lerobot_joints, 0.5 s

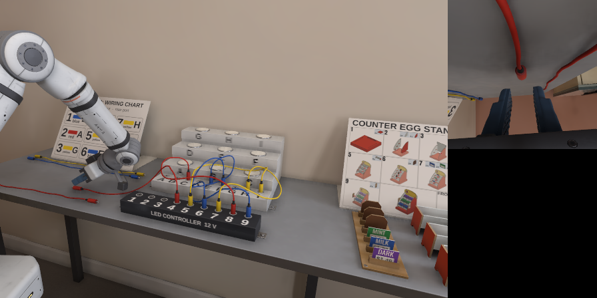R joints -58 31 110 58 74 38, 143 478 40, -81 24 -53, -28 -96 0, 24. Torso joints 314. Base. Camera 584 -418 427, 4 96 -29, 100 -3 3
{"j1.pos": -58.2, "j2.pos": 31.3, "j3.pos": 110.3, "j4.pos": 58.1, "j5.pos": 73.9, "j6.pos": 38.5, "grip.pos": 22, "t1.pos": 313.7, "forward.pos": 0.0, "left.pos": 0.0, "turn_left.pos": 0.0}

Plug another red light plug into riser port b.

{"j1.pos": -58.9, "j2.pos": 34.3, "j3.pos": 111.1, "j4.pos": 60.4, "j5.pos": 71.9, "j6.pos": 35.2, "grip.pos": 22, "t1.pos": 313.6, "forward.pos": 0.0, "left.pos": 0.0, "turn_left.pos": 0.0}
